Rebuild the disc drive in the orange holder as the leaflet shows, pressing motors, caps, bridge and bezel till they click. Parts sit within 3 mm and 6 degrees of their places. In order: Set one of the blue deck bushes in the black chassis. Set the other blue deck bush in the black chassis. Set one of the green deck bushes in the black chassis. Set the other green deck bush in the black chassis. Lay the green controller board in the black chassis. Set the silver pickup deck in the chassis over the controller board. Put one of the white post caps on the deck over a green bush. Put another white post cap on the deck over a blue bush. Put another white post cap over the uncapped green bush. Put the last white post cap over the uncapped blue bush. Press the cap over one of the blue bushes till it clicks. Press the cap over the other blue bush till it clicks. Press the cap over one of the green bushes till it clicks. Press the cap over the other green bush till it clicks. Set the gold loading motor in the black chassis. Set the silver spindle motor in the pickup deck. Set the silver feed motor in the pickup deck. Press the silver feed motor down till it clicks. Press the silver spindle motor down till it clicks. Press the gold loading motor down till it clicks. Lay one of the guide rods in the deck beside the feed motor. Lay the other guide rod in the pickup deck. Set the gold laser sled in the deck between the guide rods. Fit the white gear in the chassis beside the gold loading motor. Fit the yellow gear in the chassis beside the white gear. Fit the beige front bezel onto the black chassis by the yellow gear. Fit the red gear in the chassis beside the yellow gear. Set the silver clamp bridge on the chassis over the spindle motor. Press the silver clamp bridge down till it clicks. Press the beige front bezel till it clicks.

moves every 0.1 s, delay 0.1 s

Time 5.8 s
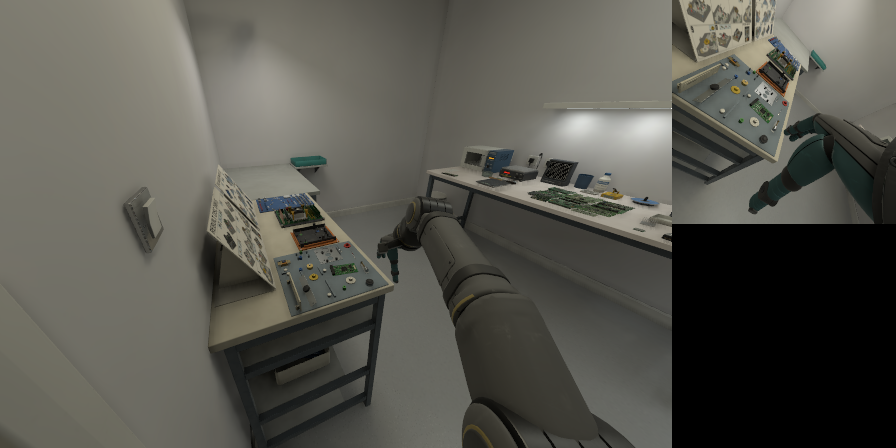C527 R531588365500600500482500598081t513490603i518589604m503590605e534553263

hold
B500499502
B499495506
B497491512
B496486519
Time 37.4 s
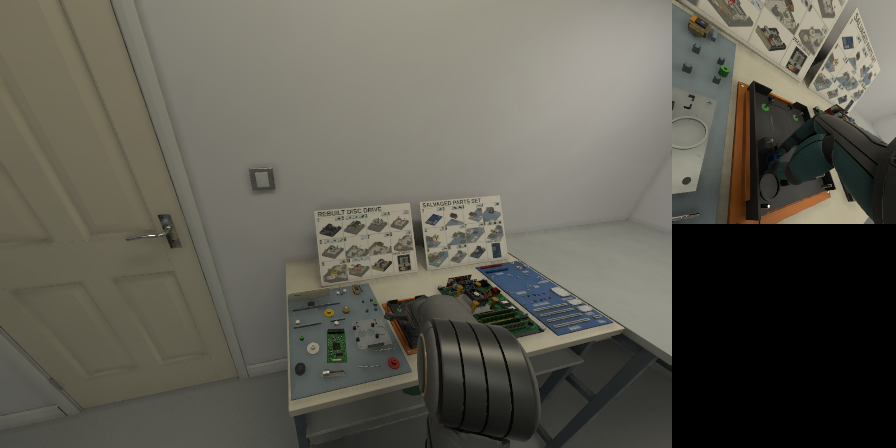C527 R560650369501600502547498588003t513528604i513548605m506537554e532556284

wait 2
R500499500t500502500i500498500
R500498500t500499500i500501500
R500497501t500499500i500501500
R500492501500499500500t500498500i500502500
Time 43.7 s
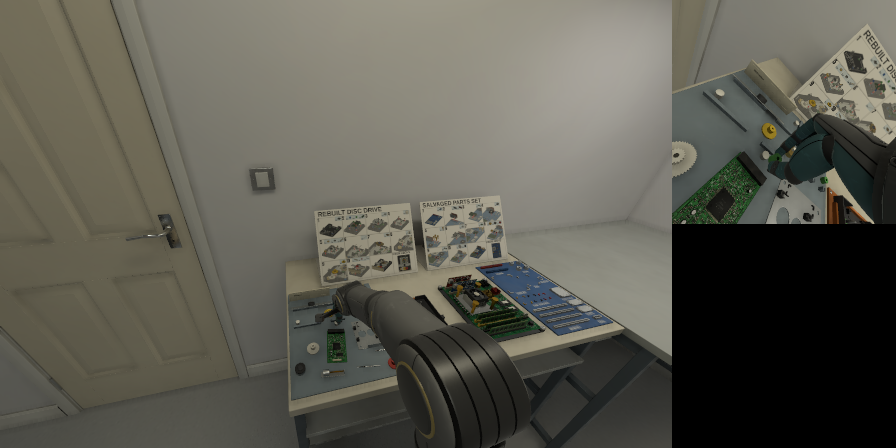C527 R509642375499600500492500600003t513527604i513548605m505537555e528556283

R580500525500524499500
R580500526500523499500
R580500526500522500500
R579500525501521500500
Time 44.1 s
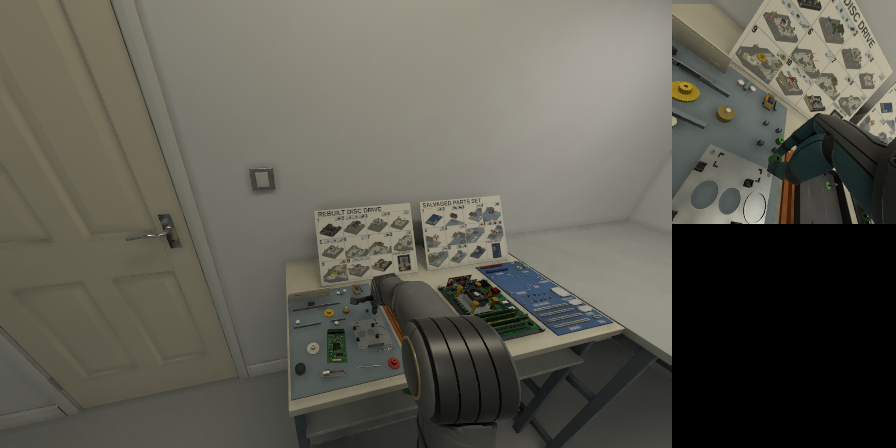C527 R538642384500600500521500598003t513527604i513548605m505537555e530558290

R575500523501518499500
R568501521501515499500
R556503517501511499500
R543504513500508500500
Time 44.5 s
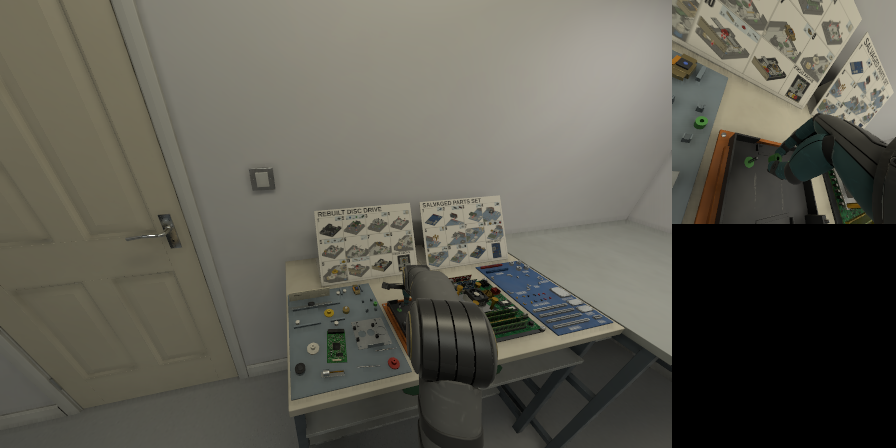C527 R565642392500600501542499591003t513527604i513548605m505537555e535563300

R527505508
R515504505
R506503502501501499500
hold
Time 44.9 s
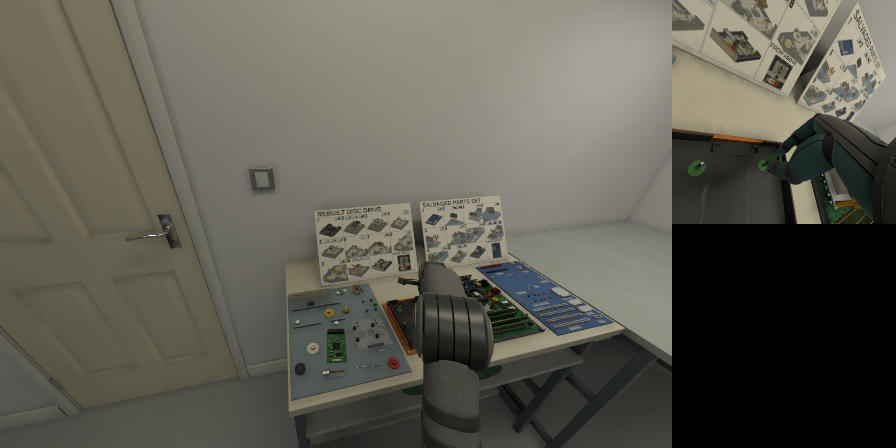C527 R575644394500600501547499588003t513527604i513548605m505537555e538566303

hold
hold
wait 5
R501502500
R501504500499500500500
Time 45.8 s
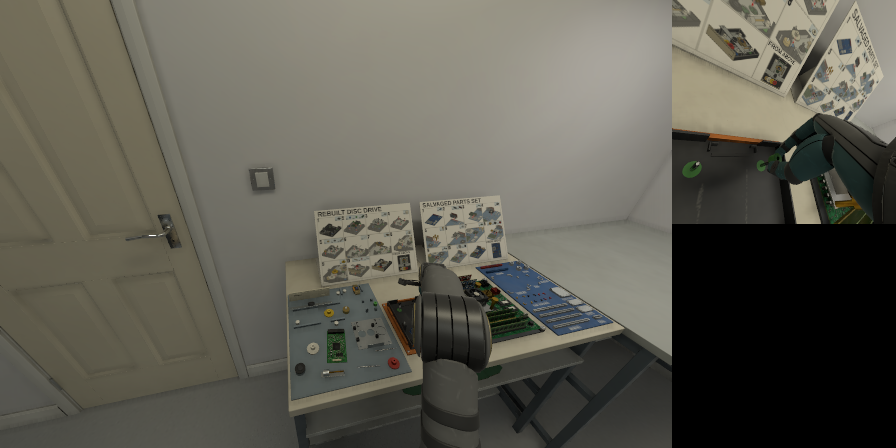C527 R575644394501600502548498588003t513527604i513548605m505537555e538566303

R500506500
R500506501
R500506500
R500507500
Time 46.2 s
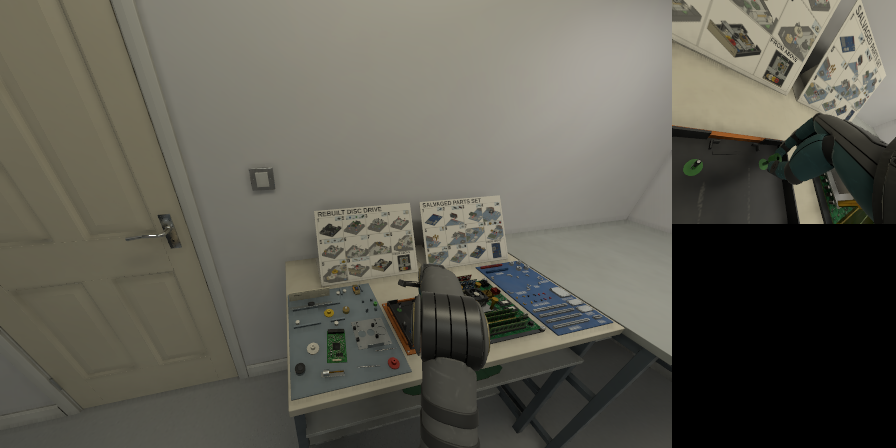C527 R575646394501600501548499588003t513527604i513548605m505537555e538566304

R500507500
R500507500
R500506500
R500506500
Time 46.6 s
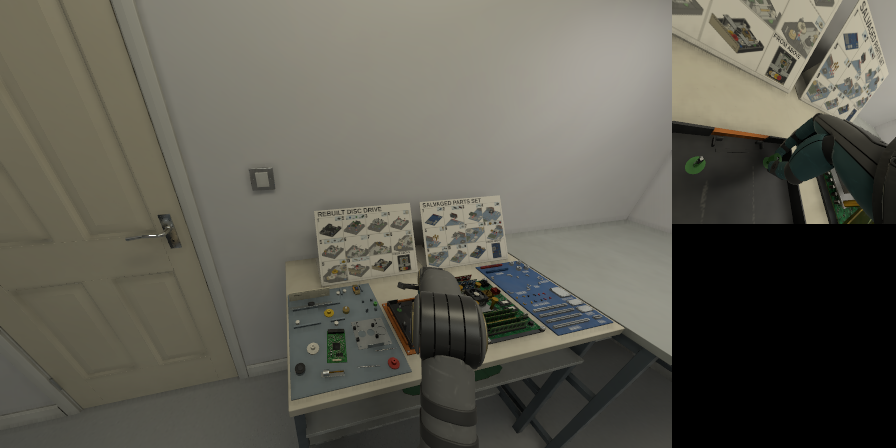C527 R575649394501600501548499588003t513527604i513548605m505537555e538567305

R500505500
R500504501
hold
R500501501
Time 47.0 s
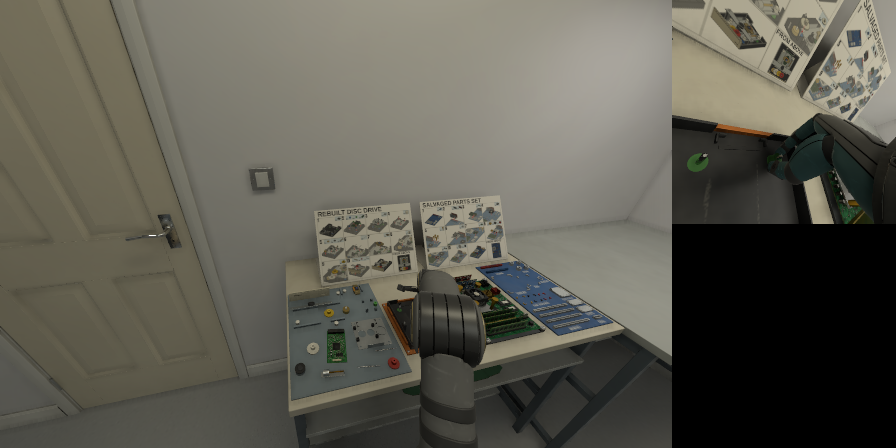C527 R575651394501600501548499588003t513527604i513548605m505537555e538568306

hold
hold
Rt501505499i501496499
R501499500t500501500i500499500
R501498500t500499500i500501500
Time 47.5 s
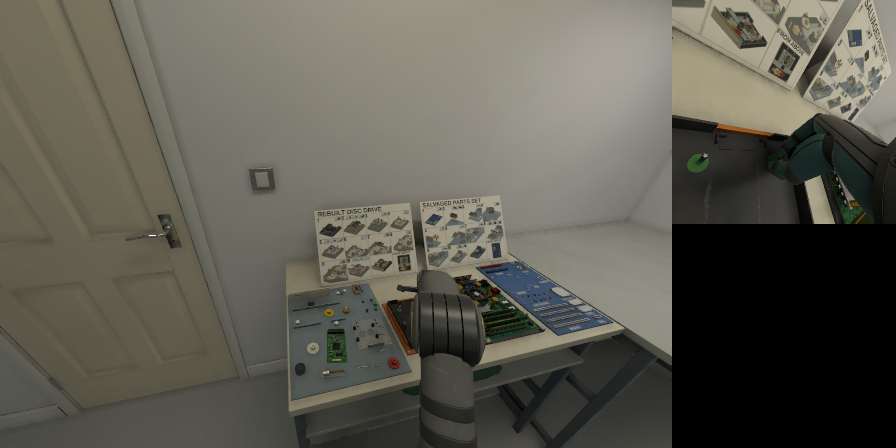C527 R575651394501600501548499588003t513527604i514549606m505537555e538568306

R500496500t500499500i500501500
R499493500t500498500i500502500
R496488500500502500500t500498500i499502500
R487481500500505500500t500496500i499506500m500500502
